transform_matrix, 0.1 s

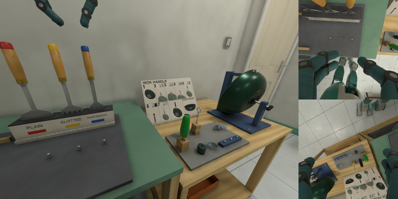R 329 -296 455, -1 0 -100, 0 100 0, 126, tips 0 -75 146, 12 74 147, -12 74 147. L 482 181 376, 0 2 -100, 36 -93 -2, 35, tips 0 26 145, 12 -26 146, -12 -26 146. Base. Camera 201 0 280, 94 0 -35, 0 -100 0
right matrix: -1.000 0.002 -0.007 0.329 0.002 1.000 -0.003 -0.296 0.007 -0.003 -1.000 0.455; gripper: 0.126; thumb: 0.000 -0.075 0.146; index: 0.012 0.074 0.147; middle: -0.012 0.074 0.147
left matrix: 0.932 0.363 0.000 0.482 0.363 -0.931 0.017 0.181 0.007 -0.016 -1.000 0.376; gripper: 0.035; thumb: 0.000 0.026 0.145; index: 0.012 -0.026 0.146; middle: -0.012 -0.026 0.146
base: 0.000 0.000 0.000

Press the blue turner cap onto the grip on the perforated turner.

done
